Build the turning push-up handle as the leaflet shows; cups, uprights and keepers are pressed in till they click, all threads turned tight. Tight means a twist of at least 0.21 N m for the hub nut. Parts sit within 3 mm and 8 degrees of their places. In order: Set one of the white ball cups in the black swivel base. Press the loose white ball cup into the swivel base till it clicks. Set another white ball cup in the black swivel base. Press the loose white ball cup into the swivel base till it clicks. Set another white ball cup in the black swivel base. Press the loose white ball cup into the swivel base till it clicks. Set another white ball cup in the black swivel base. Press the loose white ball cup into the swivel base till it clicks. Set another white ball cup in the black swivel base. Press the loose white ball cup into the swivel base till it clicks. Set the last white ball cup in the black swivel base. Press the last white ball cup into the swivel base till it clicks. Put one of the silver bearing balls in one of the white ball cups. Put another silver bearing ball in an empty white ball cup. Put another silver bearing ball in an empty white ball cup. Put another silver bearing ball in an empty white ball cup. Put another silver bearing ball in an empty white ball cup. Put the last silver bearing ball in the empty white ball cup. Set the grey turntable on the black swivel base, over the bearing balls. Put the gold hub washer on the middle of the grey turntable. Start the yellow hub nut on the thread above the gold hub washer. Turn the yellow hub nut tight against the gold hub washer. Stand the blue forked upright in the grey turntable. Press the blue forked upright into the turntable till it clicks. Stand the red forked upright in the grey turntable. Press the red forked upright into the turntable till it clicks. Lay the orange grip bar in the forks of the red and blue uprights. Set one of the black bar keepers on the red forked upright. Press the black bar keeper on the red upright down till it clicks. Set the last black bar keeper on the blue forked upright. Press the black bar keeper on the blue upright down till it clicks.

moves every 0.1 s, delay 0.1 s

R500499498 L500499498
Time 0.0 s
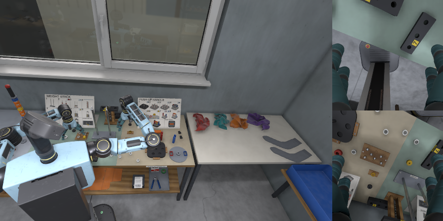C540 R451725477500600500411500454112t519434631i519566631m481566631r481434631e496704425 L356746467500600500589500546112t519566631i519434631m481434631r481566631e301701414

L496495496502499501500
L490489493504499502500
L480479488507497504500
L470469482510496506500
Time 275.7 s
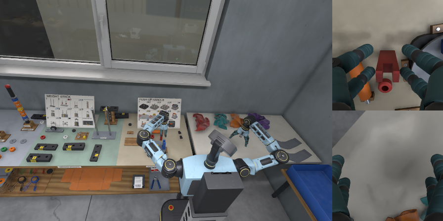C540 R675758489500600499420501559112t519434631i519566631m481566631r481434631e710725425 L523789522510600499489500401026t519521631i519478631m481477631r481523631e482732455

L500500499t500501499i500501499m500502499r500498499
L500498499t500500499i500503498m500507497r500493497
L500496499t500498498i500506497m500512496r500488496
L499490499t500495498i500508497m500513496r500487496
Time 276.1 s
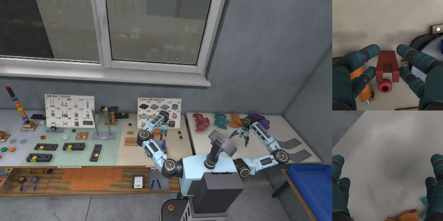C540 R675758489500600499420501559112t519434631i519566631m481566631r481434631e710725425 L523789522510600499489500401020t519519630i519483630m481477631r481523631e482732455

L499485499
L499487499i500503499
L500492499i500501500
hold
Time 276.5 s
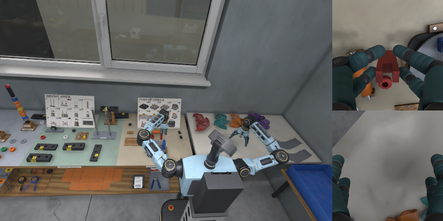C540 R675758489500600499420501559112t519434631i519566631m481566631r481434631e710725425 L523785522510599499489500401009t519514628i519489627m481477631r481523631e482731455

hold
hold
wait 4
L496492495500499500500
L491486489500498500500
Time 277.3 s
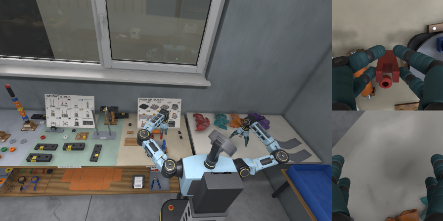C540 R675758489500600499420501559112t519434631i519566631m481566631r481434631e710725425 L523785522510600499489500401009t519514628i519489628m481477631r481523631e482731455

L482480478500496500500
L473479467500495500500
L463479456500493500500
L456479448500491500500
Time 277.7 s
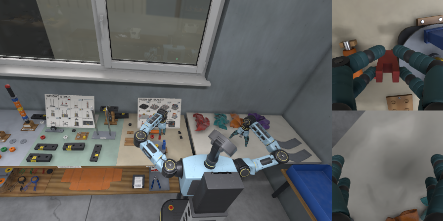C540 R675758489500600499420500559112t519434631i519566631m481566631r481434631e710725425 L516779514510600500494500400009t519514628i519489628m481477631r481523631e474729447

L453480444500490500500e464499442
L453481443499490500500
L457485448499491500500
L464490455499492500500
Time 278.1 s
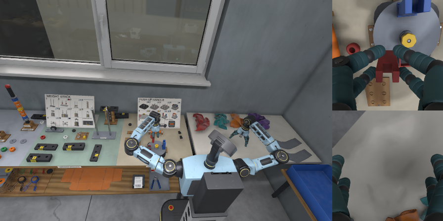C540 R675758489500600499420500559112t519434631i519566631m481566631r481434631e710725425 L501773497510599502505501400009t519514628i519489628m481477631r481523631e463729428

L474498468
L483504479499497500500
L491506489
L496504494499499500500
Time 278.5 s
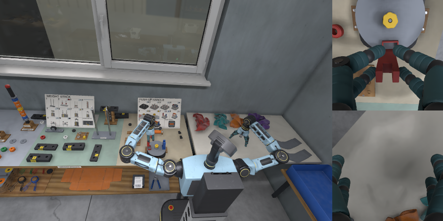C540 R675758489500600499420501559112t519434631i519566631m481566631r481434631e709725425 L494773490510599502509501400009t519514628i519489628m481477631r481523631e460731420

L499502497
hold
hold
hold
hold
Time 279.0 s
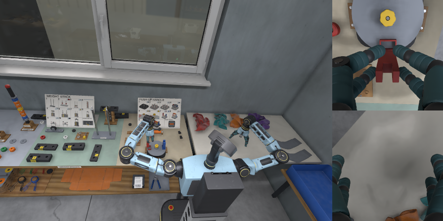C540 R675758489500600499420501559112t519434631i519566631m481566631r481434631e709725425 L494774489510599501510500400009t519514628i519489628m481477631r481523631e459732419

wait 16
L505502499500499501500
L510505500
L512507500499499502500
L510508500
L507508499500499501500
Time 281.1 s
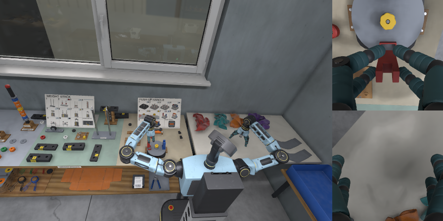C540 R675758489500600499420501559112t519434631i519566631m481566631r481434631e709725425 L496775489509600501511500401009t519514628i519489628m481477631r481523631e460732420

L503508499
L501507499
L500507499
L500506499500500500500
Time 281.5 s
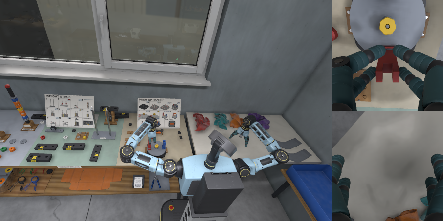C540 R675758489500600499420501559112t519434631i519566631m481566631r481434631e709725425 L497778489508600501511500401009t519514628i519489628m481477631r481523631e460732420

L500507499
L500508499
L499509499
L498509499
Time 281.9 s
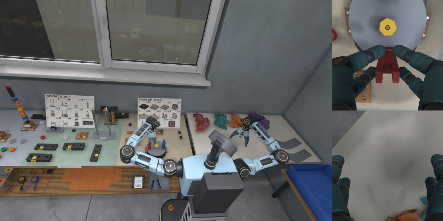C540 R675758489500600499420500559112t519434631i519566631m481566631r481434631e709725425 L498779489508600501511500401009t519514628i519489628m481477631r481522631e460733420

hold
L498507499
hold
hold
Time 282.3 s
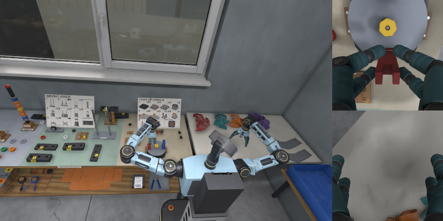C540 R675758489500600499420500559112t519434631i519566631m481566631r481434631e709725425 L498780489507600501511500401009t519514628i519489628m481478630r481522630e460733421

hold
hold
hold
hold
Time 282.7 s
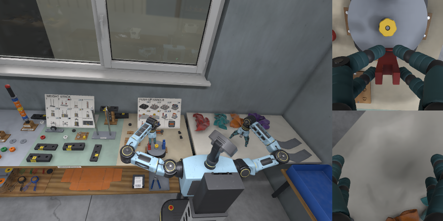C540 R675758489500600499420500559112t519434631i519566631m481566631r481434631e709725425 L498780489507600501511500401009t519514628i519489628m481478630r481522630e460733421

hold
hold
hold
hold
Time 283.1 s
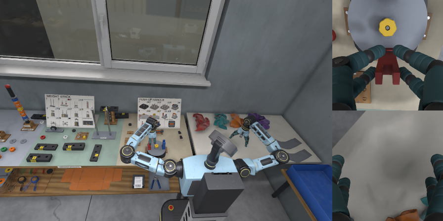C540 R675758489500600499420500559112t519434631i519566631m481566631r481434631e709725425 L498780489507600501511500401009t519514628i519489628m481478630r481522630e460733421

hold
hold
L498500499
L498494499
